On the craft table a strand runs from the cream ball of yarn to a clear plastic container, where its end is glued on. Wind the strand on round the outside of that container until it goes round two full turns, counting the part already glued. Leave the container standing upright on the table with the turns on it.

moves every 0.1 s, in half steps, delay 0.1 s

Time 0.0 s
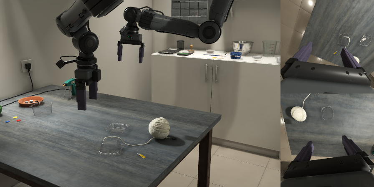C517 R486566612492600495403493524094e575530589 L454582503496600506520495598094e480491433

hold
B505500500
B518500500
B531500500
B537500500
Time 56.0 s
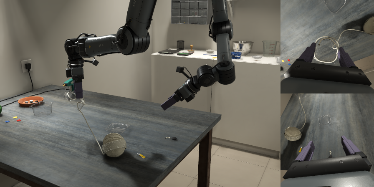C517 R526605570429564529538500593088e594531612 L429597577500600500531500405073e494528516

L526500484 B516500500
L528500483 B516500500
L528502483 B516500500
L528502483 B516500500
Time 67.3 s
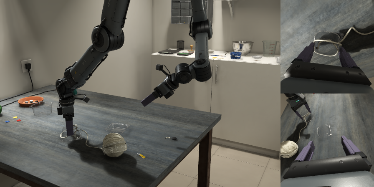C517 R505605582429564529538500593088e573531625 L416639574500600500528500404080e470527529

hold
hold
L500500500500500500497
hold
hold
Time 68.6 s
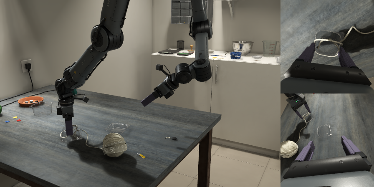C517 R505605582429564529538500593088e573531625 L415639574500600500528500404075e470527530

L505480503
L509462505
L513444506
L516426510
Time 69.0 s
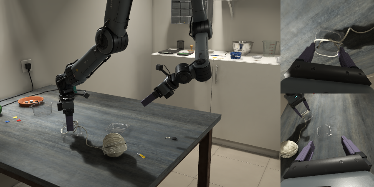C517 R505605582429564529538500593088e573531625 L417630576500600500528500404075e477530525

L518416511
L516410512
L518410511
L518416511
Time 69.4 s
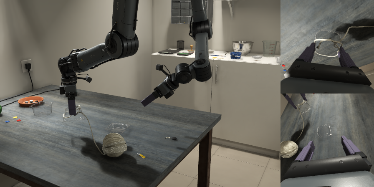C517 R505605582429564529538500593088e573531625 L421611578500600500528500404075e485532519

L516426510
L511436508
L509448507
L511462506500496500500
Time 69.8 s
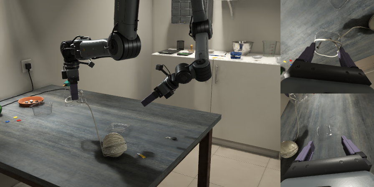C517 R505605582429564529538500593088e573531625 L424597580500600500528500404075e486533516

L513474506500492500500
L517486505500486500500
L519494505500478500500
L523498506500474498500
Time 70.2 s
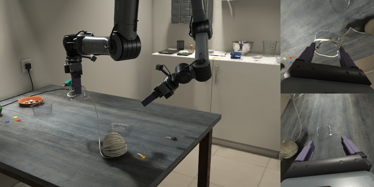C517 R505605582429564529538500593088e573531625 L427592581500600500537500407075e486533514

L526498508500472498500
L528498508500470500500
L527498506498470500500
L525498506498472500500
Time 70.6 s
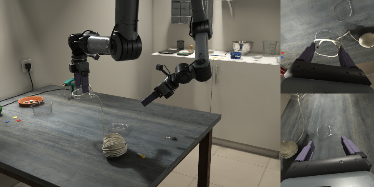C517 R505605582429564529538500593088e573531625 L433592583500600500559500419075e487533512

L521498507500474500500
L521498507500476500500
L519498505500480500500
L513498504500484500500
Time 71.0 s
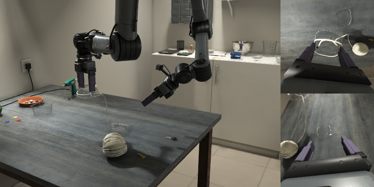C517 R505605582429564529538500593088e573531625 L438591584500600500571500430075e487533511

L509500503500488500500
L504500501
hold
L500500500
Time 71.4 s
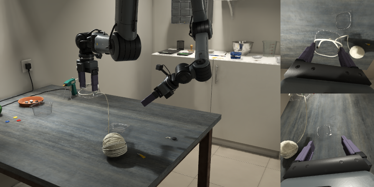C517 R505605582429564529538500593088e573531625 L439591585500600500576500435075e487533511

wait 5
L499494504
L497486509
L494480513
L492478515
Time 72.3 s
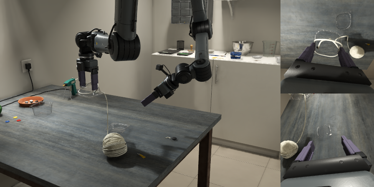C517 R505605582429564529538500593088e573531625 L439590586500600500576500435075e486533511

L491476518
L493476517
L494478515
L494480513
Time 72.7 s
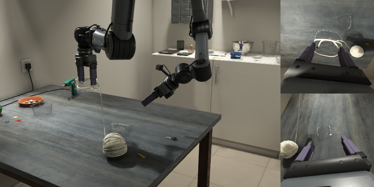C517 R505605582429564529538500593088e573531625 L437584590500600500576500435075e481532514

L496484511
L497488509
L499494504
hold
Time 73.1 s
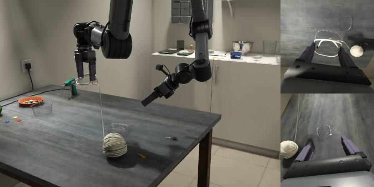C517 R505605582429564529538500593088e573531625 L436581592500600500576500435075e479532516

hold
hold
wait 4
L497492494
L494480485
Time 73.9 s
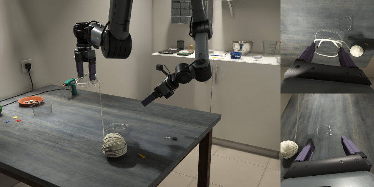C517 R505605582429564529538500593088e573531625 L436581592500600500576500435075e479532516

L490468475e499502478
L491460467e498502472
L490458463e489500469
L490456461
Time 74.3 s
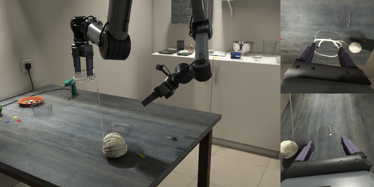C517 R505605582429564529538500593088e573531625 L434572585500600500576500435075e478532509

L493456459
L497458458
L499462456
L499464458
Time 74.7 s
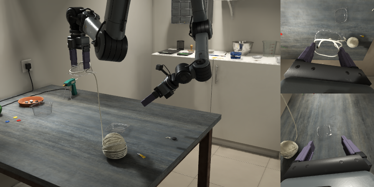C517 R505605582429564529538500593088e573531625 L433563577500600500576500435075e476532504

L501470467e522502486
L501482478e545508505
L502494490e533506507
hold
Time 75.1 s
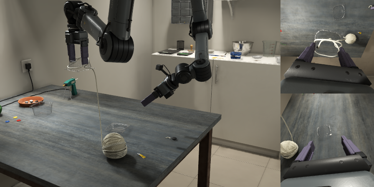C517 R506605582429564529538500593088e573531625 L433558570500600500576500435075e481532500

hold
L500500500
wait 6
L500498500
R500490500e500490500 L500490500e500490500
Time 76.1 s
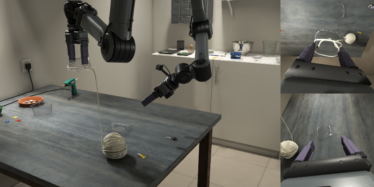C517 R505605582429564529538500593088e573531625 L433558570500600500576500435075e482532501

R500474500e500474500 L500474500e502474500
R500460500e500462500 L500460500e500462500
R500452500e500458502 L500454500e498458500
R500454500e502458502 L500454500e498458500
